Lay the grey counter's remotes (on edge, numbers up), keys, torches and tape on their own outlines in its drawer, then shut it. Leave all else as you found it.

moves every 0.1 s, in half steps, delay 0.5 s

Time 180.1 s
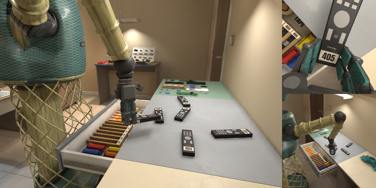C518 R484581415505598481530480407044e444425368

R482506514441506490500e613580655
R482506514436506491500e599598653
R484508517432506492500e586614656
R484522517436506493500e567630641
R487540513442504494500e546640616
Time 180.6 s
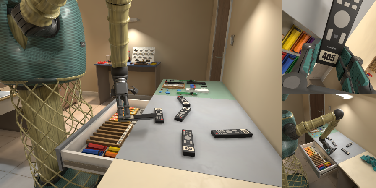C518 R478581420511573433513432428044e475432396

R490554506456502496500e530624608
R495560503472502497500e519590618
R497548503488500499500
R499532504496500499500e502532560
R500518498e501510539
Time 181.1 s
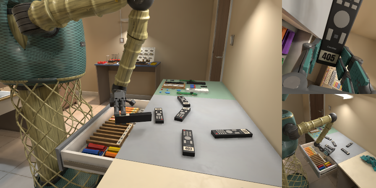C518 R474584424512524404503403476043e499459436

Re501502515
hold
hold
hold
hold
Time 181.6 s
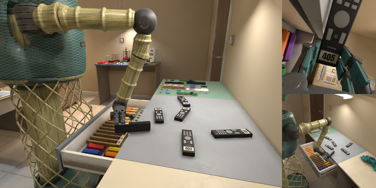C518 R473597425512504401500400496043e504482462

hold
R499500498
hold
hold
hold
R500500502500500502522
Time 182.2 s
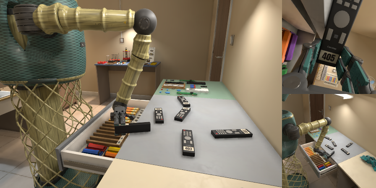C518 R473597425511505401500400495044e504482462

hold
hold
R500500500
R499500504504500499500
R498496518518500502500
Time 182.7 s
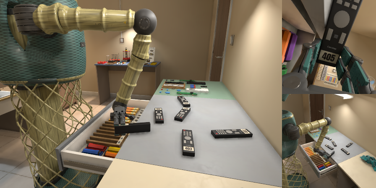C518 R473597424511505401500400495044e504482462

R496490526534502504500
R495484519550502506500e493396428
R498480508562500507500e479376390
R502478499567500506500e462368359
R505480495568500506500e448364374
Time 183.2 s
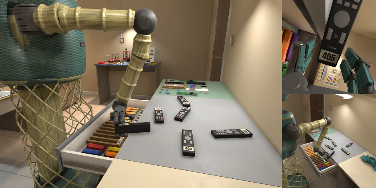C518 R473598425512508401501400492066e504482462

R512482493566500508500e440360405
R516482492562500509500e429378394
R525486492560500508500
R530492487560500506500
R533496483560500506500
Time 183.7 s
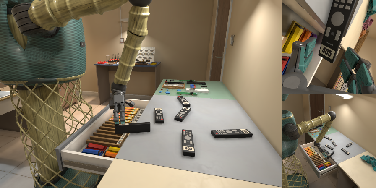C518 R473593428509561422507421439066e497448434

R532498485560502506500
R530502487554502505500
R521504489542500504500
R514504491528500503500
R509502496514500501500
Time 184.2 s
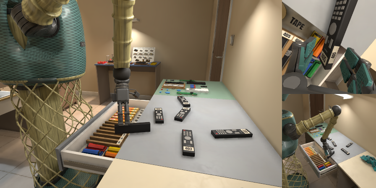C518 R479590426504592461511461409066e480427408

R502500499
hold
R500500500
R502500500500500500460
R500500500500500500460
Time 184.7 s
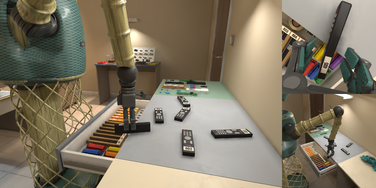C518 R484591423499600499511500401066e463421389

R500498500500500500460
R500498502500500500460
R500500502500500500483
hold
R497492503500502500500
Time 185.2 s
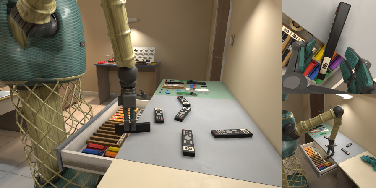C518 R485591423499600500511500401061e463421388

R491474510500504500500
R477466525500510500500
R454478555500522500500e482502479
R437496575498530500500e487536460
R429506582500532500500
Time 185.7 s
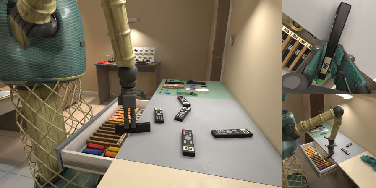C518 R485591423499600500511500401020e463420388

R429512580502532500500
R429524573502528500500
R433544558502520500500
R440566537502510500500
R448576520
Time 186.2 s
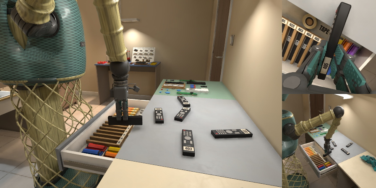C518 R474586436500600499493499400020e459420384

R454574512e517598490
R463564510
R471550509
R480536506
R489518502
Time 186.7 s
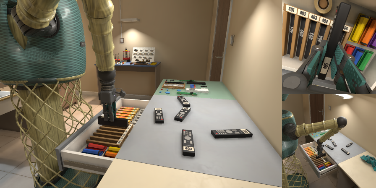C518 R456598451499600500475500403020e462445375

R498504501500502500500
hold
hold
R500498500
hold
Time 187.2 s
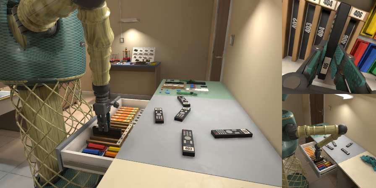C518 R448612453500600500475500403020e465466373

R496500501
R491502502
R489502502
R490502500500502500500
R492506500
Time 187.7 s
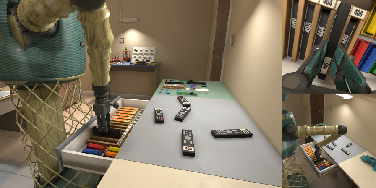C518 R448612453499600500475500403020e465467372

R496508501
R500510502
R500510502
R500510500
R500510500
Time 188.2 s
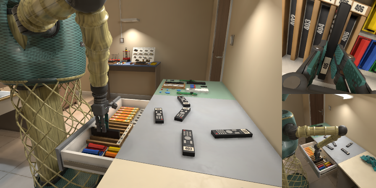C518 R446613453499600500474500404020e464469371

R498510500
R498512501
R500512502
R500510500
R500506500
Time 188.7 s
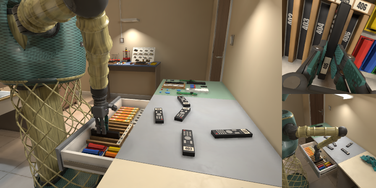C518 R446616453499600500474500404020e465472371

hold
hold
R500500500
hold
hold
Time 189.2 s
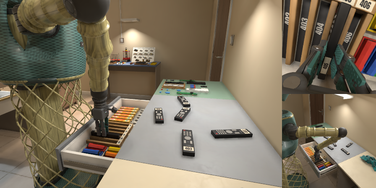C518 R445619453500600500474500404020e465475372

hold
R500500502500500500510
R500500502500500500504
R500494500
R500476500
